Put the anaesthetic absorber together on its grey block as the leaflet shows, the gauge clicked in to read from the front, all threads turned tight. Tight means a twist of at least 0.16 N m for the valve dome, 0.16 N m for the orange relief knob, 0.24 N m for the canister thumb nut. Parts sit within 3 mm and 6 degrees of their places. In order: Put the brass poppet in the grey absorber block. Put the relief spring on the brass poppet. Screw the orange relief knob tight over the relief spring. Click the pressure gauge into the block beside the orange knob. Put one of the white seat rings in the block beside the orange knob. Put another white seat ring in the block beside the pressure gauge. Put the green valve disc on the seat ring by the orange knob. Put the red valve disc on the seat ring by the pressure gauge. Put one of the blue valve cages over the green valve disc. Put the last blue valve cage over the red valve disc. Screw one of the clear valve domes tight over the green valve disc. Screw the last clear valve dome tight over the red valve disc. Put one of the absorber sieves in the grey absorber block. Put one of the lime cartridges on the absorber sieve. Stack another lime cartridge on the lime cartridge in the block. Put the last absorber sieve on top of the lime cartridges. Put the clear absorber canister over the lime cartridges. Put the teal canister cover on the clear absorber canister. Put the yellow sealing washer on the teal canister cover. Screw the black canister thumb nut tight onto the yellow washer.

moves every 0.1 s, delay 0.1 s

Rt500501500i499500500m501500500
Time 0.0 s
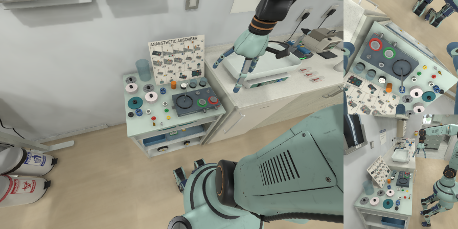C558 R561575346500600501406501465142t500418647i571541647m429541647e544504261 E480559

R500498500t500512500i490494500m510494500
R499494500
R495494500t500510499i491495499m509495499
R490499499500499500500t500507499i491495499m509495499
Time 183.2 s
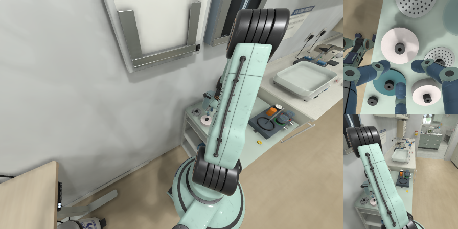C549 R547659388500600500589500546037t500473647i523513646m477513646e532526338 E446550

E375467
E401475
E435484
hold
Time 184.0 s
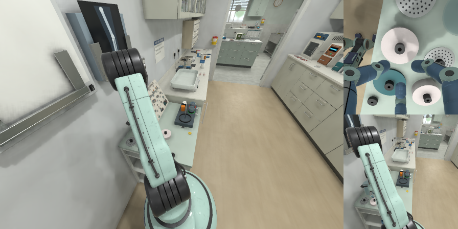C540 R449661385500600500546500589037t500473647i523513646m477513646e466529335 E411541

hold
R500499501
R503496508500497500500
R506495518500493500500
R510507532500487500500
R514522543500482500500
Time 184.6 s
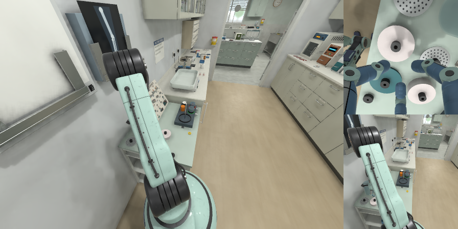C540 R451660391500600500539500592037t500473647i523513646m477513646e468532340 E411541

R515529547500481500500
R514529545500482500500
R510527531501487500500
R506524516501493500500
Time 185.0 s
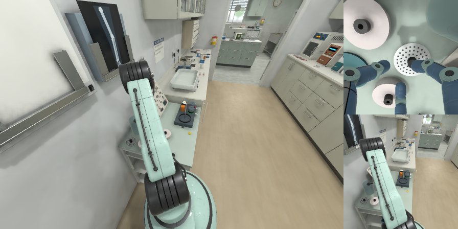C540 R457672410500600499513501599037t500473647i523513646m477513646e469546355 E411541

R502514506501497500500
hold
hold
hold
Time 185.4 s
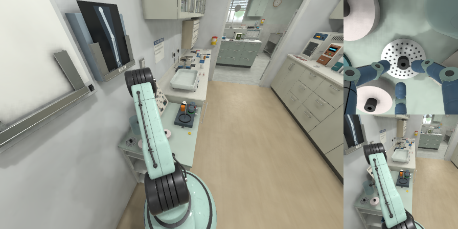C540 R458677412500600499509501600037t500473647i523513646m477513646e469549357 E411541

R500506500501494500500
R501512499500488500500
R501515499500491500500
R501516500500496500500t500504500i497498500m503498500
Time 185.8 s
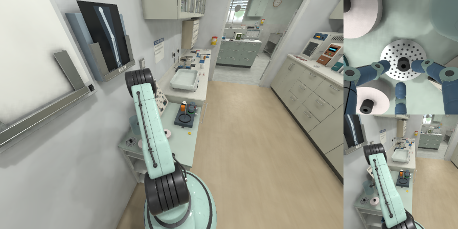C540 R459681412500600500498500600037t500473647i523513646m477513646e469551359 E411541

R500515500t500504499i496497499m504497499
R500513500t500503500i497498500m503498500
Rt500504498i495497498m505497498
R500502500t500499500i500501500m500501500
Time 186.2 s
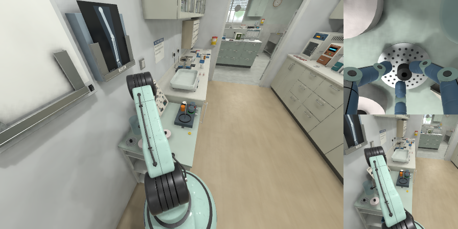C540 R459687412500600500497500600030t500477646i520511646m480511646e468555361 E411541

Rt500500501i500500501m499501501
Rt500508501i502501501
Rt500503499i496498499m504498499
Rt500507496i488493495m512493495
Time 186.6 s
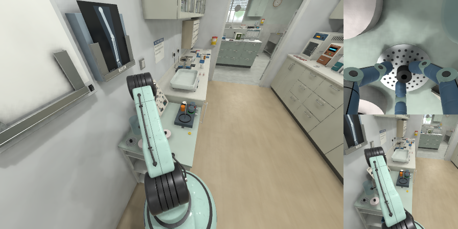C540 R459687412500600500497500600027t500482647i520511647m480511647e468555361 E411541

Rt500504500i496498500m504498500
Rt500501500i498500499m502499499
Rt500504499i492497496m509497496
Rt500509495i486493492m515493492
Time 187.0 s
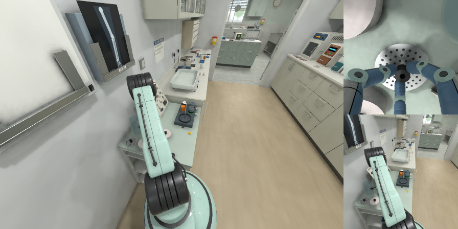C540 R459687412500600500497500600020t500485645i518509646m483509646e468555361 E411541

Ri485493492
hold
hold
R501488500500499500500
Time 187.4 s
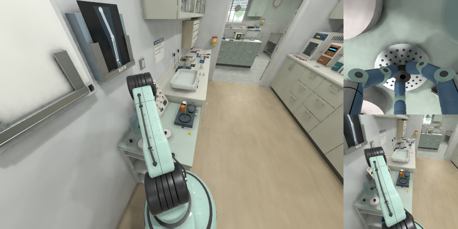C540 R459687412500600500497500600017t500487644i517508645m484508645e468555361 E411541

R504477502i486495493
R515468508500499500500
R527464514500497500500
R534462518500496500500
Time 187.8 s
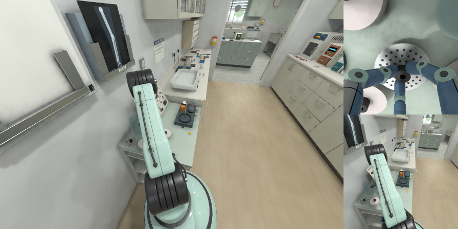C540 R463676415500600500495500600017t500487644i517508645m484508645e474547357 E411541

R536463519500496500500
R536463520500496500500
R537463520500496500500
R537463520500497499500
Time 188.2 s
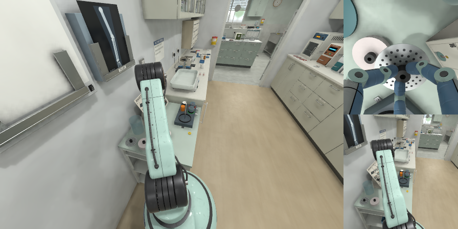C540 R479659423499600500488499599017t500487644i517508645m484508645e484542355 E411541

R537463520500497499500
R536464520500496500500
R537465520500496500500
R538465520500496499500
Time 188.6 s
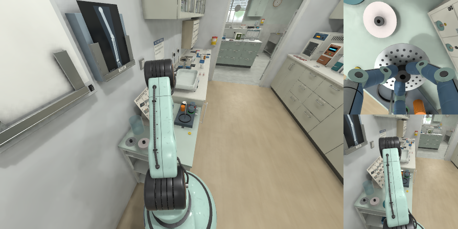C540 R496643432499600501483499599017t500487644i517508645m484508645e492540355 E411541

R539467521500496499500i485495493m515495492
R541469522500496500500
R543474523500495500500
R545483524500495500500
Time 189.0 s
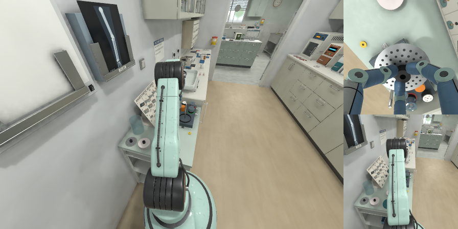C540 R513629441500600500477500597017t500487644i517508645m484508645e502545359 E411541

R543493523500496499500
R531505517501497499500
R517514509501498500500
R506511504
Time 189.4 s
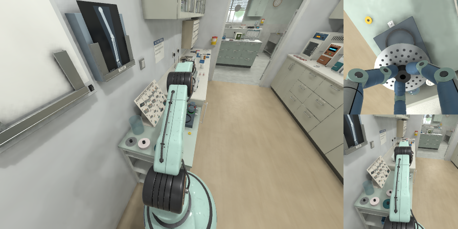C540 R529627449500600500471500596017t500487644i517508645m484508645e510557365 E411541

hold
R500500500
hold
R500501499
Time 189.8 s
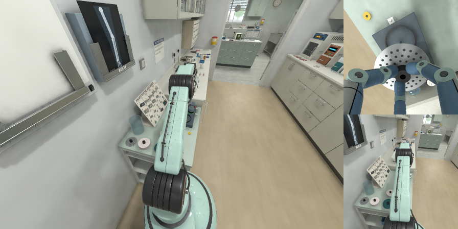C540 R530629450500600501471499596017t500487644i517508645m484508645e510557366 E411541

R500504499
R501507499
R501509499
R500509500
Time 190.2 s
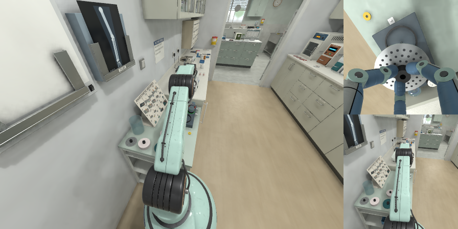C540 R530632450500600501471499596017t500487644i517508645m484508645e510557365 E411541

R500506500
hold
hold
hold
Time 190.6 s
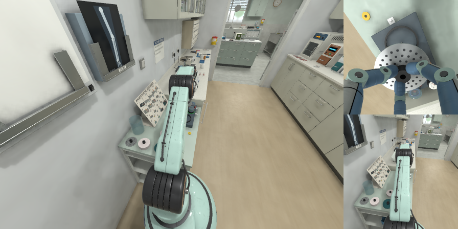C540 R530634450500600501471499596017t500487644i517508645m484508645e510558366 E411541

R500511499
R500524498501500500500
R500531497507500502500
R501532495513500505500t500506498i484496493m516495493
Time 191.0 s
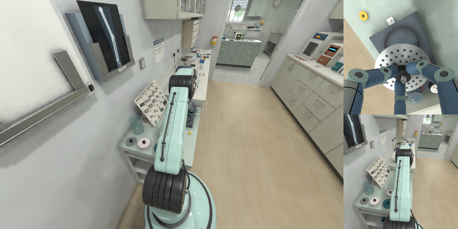C540 R530643449499600505471495595017t500487644i517508645m484508645e510557365 E411541

R501532493519500506500
R501533494522500507500t500504498m516494492
R501533495518500506500i485493492
R501534496513500504500t500502499m518494491
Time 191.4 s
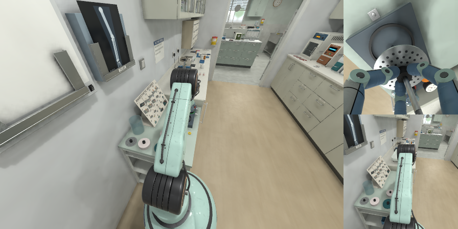C540 R530657449490594532472466590016t500490643i516510645m483509646e513550360 E411541

R501535497507500502500
R501535497t500501500m518493490
R500534498501500500500i484493492
R500532498
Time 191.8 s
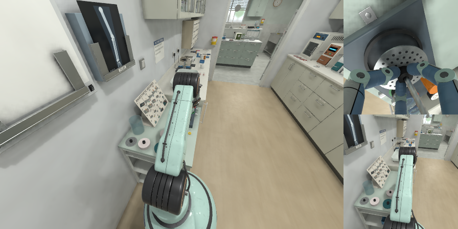C540 R531672448488592538473460588016t500490643i516510645m483510646e515556364 E411541

R500524498m517494491
R500516498m518494491
R500508498i484493491m518493490
Rt500498501i483493491m518493490
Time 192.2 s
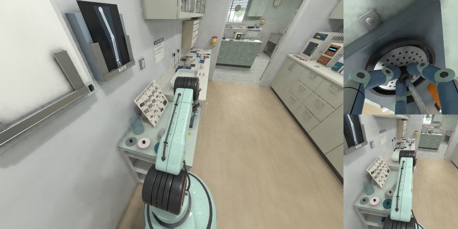C540 R531678448488591539473459587015t500492642i516510646m484510646e516560366 E411541

Rm517494491
hold
Ri487495494m513495494
R500503499t500499500i495498498m505498498
R500501499i501500500m499500500
R500498499t500497501i503501500m498501500
R500495499t500495501i504502500m496502500
R500490500t500487503i506504500m494503500
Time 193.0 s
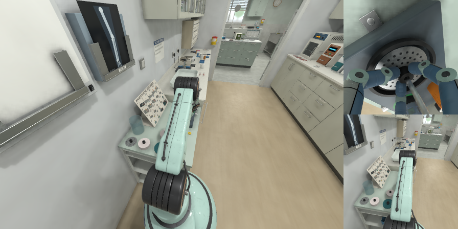C540 R531677448488591539473460587022t500488642i519512646m481512646e516559365 E411541

R500488499498500500500t500487503i504502500
R502489490491500498500t500490503i502501501m498501501
R505492479482500495500t500495502
R503494470476500493500t500497501
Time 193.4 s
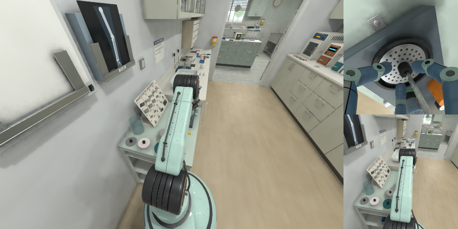C540 R532673443491596526472473592037t500475646i523514647m476514647e515557364 E411541

R497493465475500492500
R480492465483500494500
R462493467491500496500
R452494469
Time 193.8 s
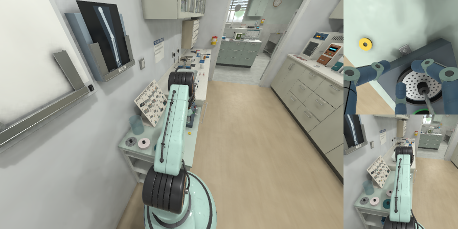C540 R524670427500600502471498596037t500474646i523514647m477514647e507551362 E411541

R449494470
R451494472
R451494472
R450494471
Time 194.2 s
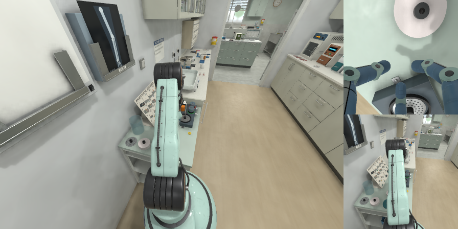C540 R502667414501600501471499596037t500474646i523514647m477514647e494541355 E411541

R455497474
R467505481
R482512489
R493510496
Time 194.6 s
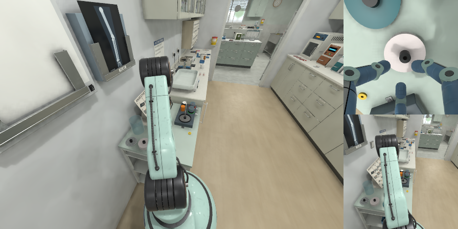C540 R487669406501600501471500596037t500474646i523514647m477514647e485538352 E411541

R498504499
hold
hold
R500507501
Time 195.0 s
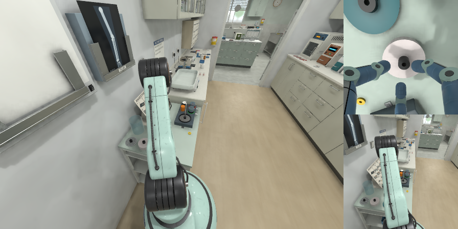C540 R487670405500600500471500596037t500474646i523514647m477514647e485538353 E411541

R500513502
R500516501
R500517500t500504501i497498500m504498500
R500515501t500503499i495497498m505497498
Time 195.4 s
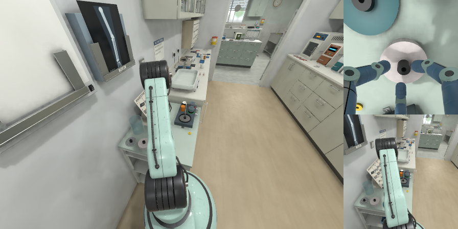C540 R487677406500600500471500596036t500474646i522513647m478513647e485543356 E411541

R500513500t500503500i497498500m503498500
R500508500t500504499i495497498m505497498
Rt500499500i501500500m499500500
Rt500499501i501500501m499500501
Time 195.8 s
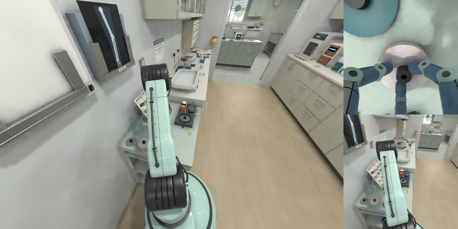C540 R487681406500600500471500596028t500478646i519511646m481511646e485545358 E411541

Rt500503501i498499501
Rm499501501
Rt500505500i496498500
Rt500506500i499500500
Rt500505500
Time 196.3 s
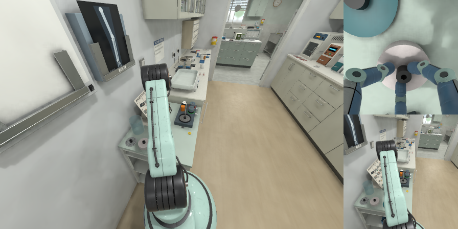C540 R487680406500600500471500596025t500482647i517510647m480512647e485545358 E411541

Rt500505500
Rt500506500
Rt500506500
Rt500502498i496497498m504497498
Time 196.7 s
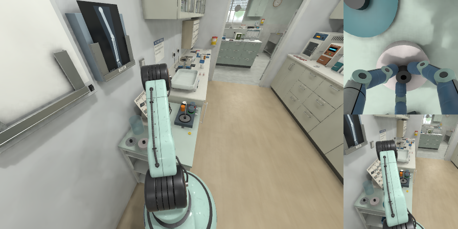C540 R487680406500600500471500596021t500489647i517511647m480512647e485545358 E411541

R500500500t500504497i491494496m509495496
hold
Rt500505497i491495496m509496497
Rt500506496i489495495m510495496
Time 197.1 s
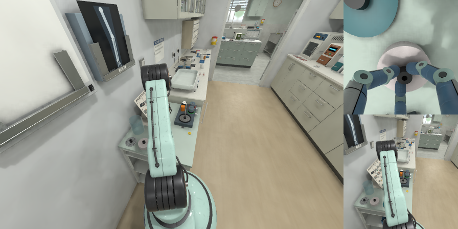C540 R487681406500600500471500596017t500490646i516508646m482510646e485545358 E411541

Rt500507496i488495494m511495495
hold
R500497500i487495494m512495495
R501486501
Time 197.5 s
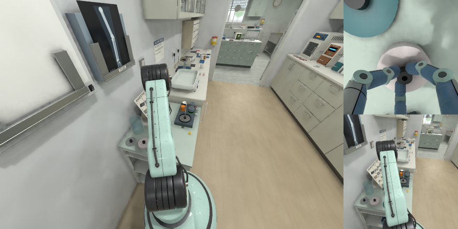C540 R487680406500600500471500596016t500490645i516508646m482510646e485545358 E411541

R503473503t500507496m512494494
R510461510i486494493
R518452518t500508496m513493493
R525450524t500509496i484493492m515493493
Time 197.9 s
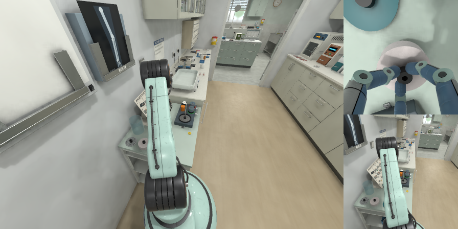C540 R490667409500600501471499596015t500491645i516508646m482510646e488537352 E411541

R528454527i483493491m515493492
R530453530
R530454530
R530454530
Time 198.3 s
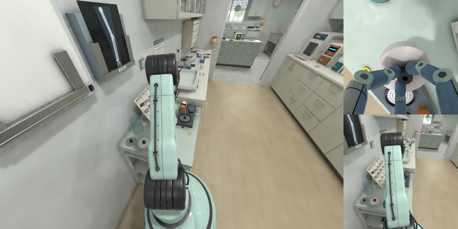C540 R502646421500600500471500596015t500491645i516508646m482509646e495535349 E411541

R529456529
R531457531
R533460533
R536469536500500500500
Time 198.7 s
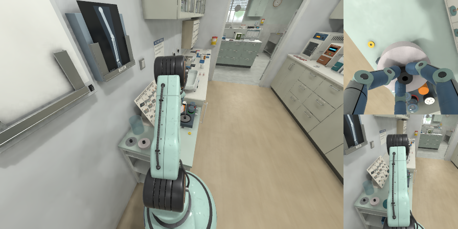C540 R516626435500600500471500596015t500491645i516508646m482509646e502539354 E411541

R536482537
R528500528
R517513517
R507511507
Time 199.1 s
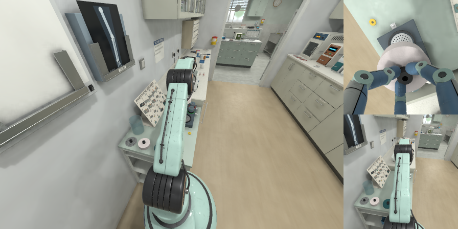C541 R529621447500600499471501596015t500491645i516508646m483509646e510555364 E411541

R502503502
hold
hold
R500503500502500501500
